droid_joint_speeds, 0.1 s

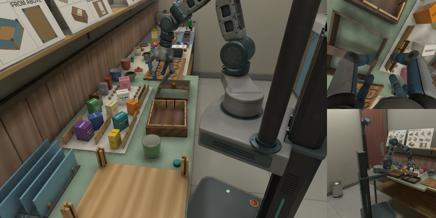R joints 60 -57 13 120 -7 35 -3, 523 -128 130, 20 9 -97, 98 6 21, 61, tips 0 -37 158, 43 0 158, 0 43 158, -43 0 158. Torso joints 594. Base. Camera -85 760 600, 47 -70 -54, -84 -54 -2

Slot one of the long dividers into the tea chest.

[-0.12, 0.12, 0.18, -0.07, -0.09, -0.27, 0.60, 0.76, 0.000, 0.042, 0.000, -0.037, 0.000, 0.000, 0.000, -0.037, 0.000, 0.037, 0.000, 0.000, 0.000, 0.000, 0.000, 0.00]
